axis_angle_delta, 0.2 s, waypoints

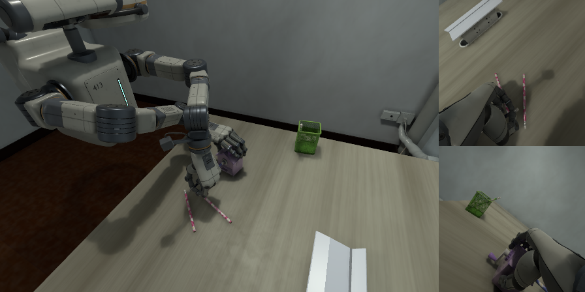R 505 78 55, 47 -1 -88, 88 -1 47, 64, tips 14 5 124, 21 76 125, 4 93 125, -12 89 122, -28 90 109. L 457 -108 45, -47 -8 -88, -85 29 43, 0, tips 18 -36 107, 19 -52 109, 7 -45 63, -10 -43 56, -22 -42 51. Camera 733 -431 547, -37 68 -64, 90 44 -6

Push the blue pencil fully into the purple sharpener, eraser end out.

right position: 0.0 -0.1 -0.3; rotation: -0.91 -0.40 0.03 0.4; gripper: 4.9; thumb: -0.6 1.8 -0.1; index: 0.0 0.0 0.0; middle: 0.1 -1.0 -0.1; ring: 0.0 -0.3 0.0; little: 0.2 -0.3 0.1
left position: 0.1 0.4 -0.1; gripper: 0.1; thumb: 0.4 -2.4 -1.7; index: 0.6 2.3 -2.1; middle: 0.0 0.0 0.0; ring: 0.0 0.0 0.0; little: 0.0 0.0 0.1
